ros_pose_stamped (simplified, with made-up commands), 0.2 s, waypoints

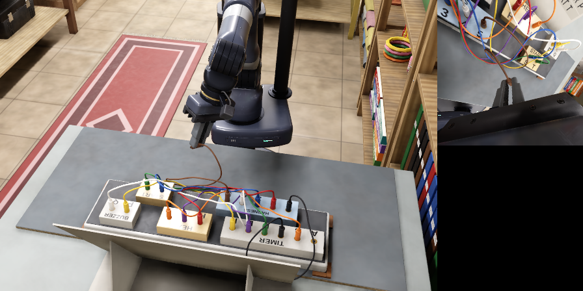R 569 -141 286, 12 -31 -94, 55 -77 32, 10. Base. Camera 1468 -109 1022, -77 2 -64, 2 100 1
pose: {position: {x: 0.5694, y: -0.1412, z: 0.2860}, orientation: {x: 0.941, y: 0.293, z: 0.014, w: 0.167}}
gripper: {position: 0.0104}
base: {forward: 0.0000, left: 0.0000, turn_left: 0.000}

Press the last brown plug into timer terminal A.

pose: {position: {x: 0.6135, y: -0.0910, z: 0.2954}, orientation: {x: 0.960, y: 0.220, z: 0.092, w: 0.147}}
gripper: {position: 0.0004}
